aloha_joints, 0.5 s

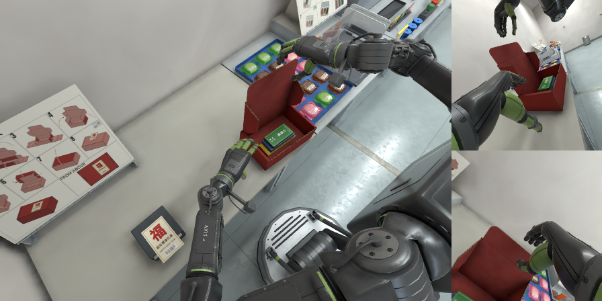R joints 74 29 -61 125 29 -93 63, 502 -42 1117, 42 9 -90, 88 19 43, 47, tips 15 16 124, 21 78 125, 4 78 125, -12 78 122, -28 80 109. L joints 39 69 -68 108 -23 27 87, 410 156 899, 15 -59 -79, -41 69 -59, 96, tips 15 12 123, 21 -104 125, 4 -106 125, -13 -107 121, -27 -102 104. Torso joints 435. Base. Camera 181 429 1597, 39 -29 -87, -60 -80 0
[0.678, 1.206, -1.185, 1.882, -0.395, 0.466, 1.523, 1.00, 0.015, 0.012, 0.123, 0.021, -0.104, 0.125, 0.004, -0.106, 0.125, -0.013, -0.107, 0.121, -0.027, -0.102, 0.104, 1.287, 0.513, -1.056, 2.177, 0.503, -1.624, 1.097, 0.49, 0.015, 0.016, 0.124, 0.021, 0.078, 0.125, 0.004, 0.078, 0.125, -0.012, 0.078, 0.122, -0.028, 0.080, 0.109, 0.435, 0.000, 0.000, 0.000]

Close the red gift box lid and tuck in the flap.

[0.872, 1.103, -1.277, 1.638, -0.341, 0.584, 1.910, 1.00, 0.015, 0.013, 0.123, 0.021, -0.106, 0.125, 0.004, -0.106, 0.125, -0.013, -0.106, 0.121, -0.028, -0.104, 0.103, 1.358, 0.297, -1.106, 1.938, 0.421, -1.708, 1.140, 0.48, 0.015, 0.016, 0.124, 0.021, 0.078, 0.125, 0.004, 0.077, 0.125, -0.012, 0.079, 0.122, -0.028, 0.080, 0.109, 0.435, 0.000, 0.000, 0.000]
